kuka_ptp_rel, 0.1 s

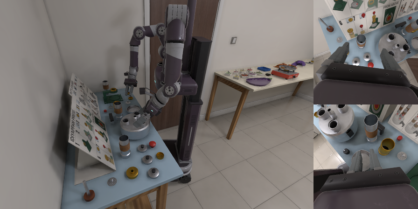R joints -4 14 70 91 104 43 7, 358 -19 147, 18 68 -71, 96 -27 -1, 25. L joints 82 21 22 125 76 42 15, 245 446 252, 64 -10 -76, -20 -98 -4, 94. Torso joints 777. Base. Camera 201 1042 690, -6 -85 -52, -100 5 2

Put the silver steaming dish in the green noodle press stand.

R: PTP_REL {A1 0.05, A2 -0.07, A3 0.05, A4 0.06, A5 0.01, A6 0.03, A7 -0.08}
L: PTP_REL {A1 0.07, A2 -0.06, A3 0.01, A4 0.07, A5 -0.02, A6 0.02, A7 -0.06}
SET_base({forward 11.0, left 8.2, turn_left -0.89})
